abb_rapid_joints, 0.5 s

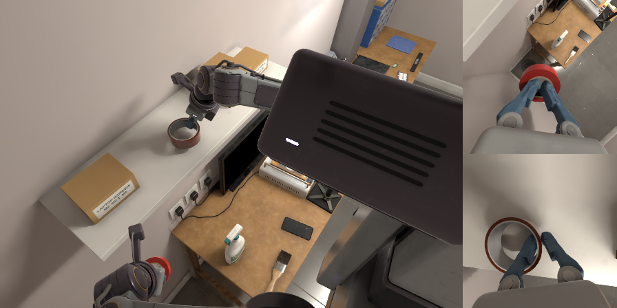R joints 136 8 35 53 53 -49 134, 562 -199 767, 41 6 -91, 15 -99 0, 6. L joints 158 -8 -21 99 -56 -41 139, 423 168 723, 19 -36 -91, -93 -35 -5, 2. Torso joints 837. Base. Camera 189 248 1366, 30 -53 -79, -88 -48 -1
T_ROB_R: MoveAbsJ [135.9,7.9,35.0,52.9,53.4,-49.3,133.7], vmax, fine, tool0;
T_ROB_R: g_MoveTo 5.8;
T_ROB_L: MoveAbsJ [157.8,-8.3,-21.4,99.4,-55.8,-40.8,139.2], vmax, fine, tool0;
T_ROB_L: g_MoveTo 1.9;
Set_torso [836.9];
Set_base [0.0,0.0,0.0];

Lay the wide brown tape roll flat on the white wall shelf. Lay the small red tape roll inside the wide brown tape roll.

T_ROB_R: MoveAbsJ [134.8,10.3,37.5,57.0,53.3,-44.3,135.1], vmax, fine, tool0;
T_ROB_R: g_MoveTo 0.1;
T_ROB_L: g_MoveTo 4.5;
